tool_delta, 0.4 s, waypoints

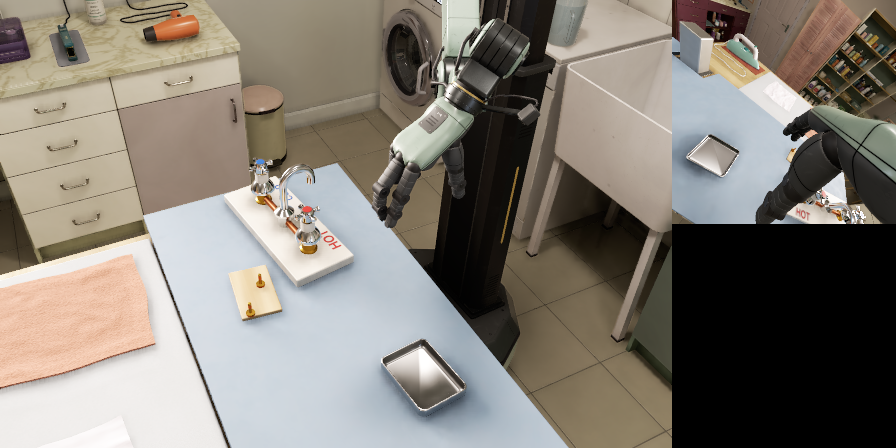R 141 661 831, 0 100 0, -88 0 -47, 115, tips 19 -13 147, 30 125 149, 8 126 150, -13 48 86. Base. Camera 957, 0 65 76, 100 0 0

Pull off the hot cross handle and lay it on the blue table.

R487505507500500490491t500507501i500490501m500492500r500500495 B500500500
